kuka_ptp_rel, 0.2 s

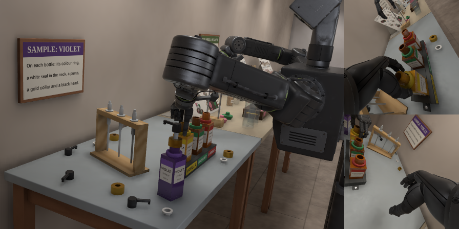R joints 130 75 -116 118 105 -60 1, 461 -257 1032, 0 0 -100, 75 66 0, 63, tips 12 2 105, 17 77 105, 3 77 106, -10 78 102, -23 75 92. L joints 119 56 -119 134 85 -40 21, 399 97 941, 1 0 -100, -51 86 0, 48, tips 13 -9 104, 20 -69 105, 6 -70 105, -9 -36 47, -18 -34 43. Torso joints 645. Base. Camera -18 1077 1249, 41 -88 -24, -89 -44 9

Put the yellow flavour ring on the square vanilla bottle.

R: GRIP(62.5)
L: PTP_REL {A1 2.73, A2 0.92, A3 2.57, A4 -1.33, A5 7.18, A6 -2.88, A7 -4.30}
L: GRIP(48.3)
L: SET_thumb({thumb_x 0.0, thumb_y -4.4, thumb_z 0.0})
L: SET_index({index_x -1.0, index_y 3.3, index_z 0.0})
L: SET_middle({middle_x -1.0, middle_y 3.9, middle_z 0.0})
L: SET_ring({ring_x 0.0, ring_y 1.3, ring_z 6.5})
L: SET_little({little_x -0.1, little_y 1.3, little_z 5.4})
